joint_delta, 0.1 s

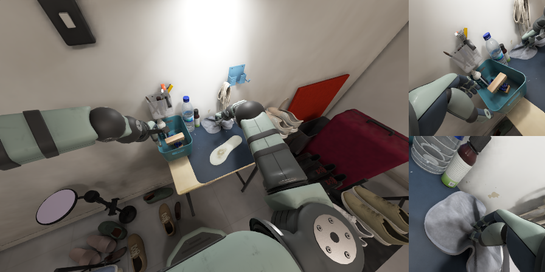R joints 100 12 -25 53 -28 -6 5, 669 -368 15, 0 0 -100, 100 1 0, 0, tips 12 37 104, 17 49 105, 2 45 105, -10 42 102. L joints 133 14 58 108 46 4 4, 513 -4 219, -1 -21 -98, -100 9 -1, 47, tips 12 -9 105, 18 -69 105, 4 -69 106, -11 -70 102. Torso joints 628. Camera 125 -31 638, 60 -26 -76, -40 -92 0

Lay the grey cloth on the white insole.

R550489484562490507489500t507538472i499479490m503486493r500501500 L501501500502500500501501t500500499i500499500m500500500r500500500
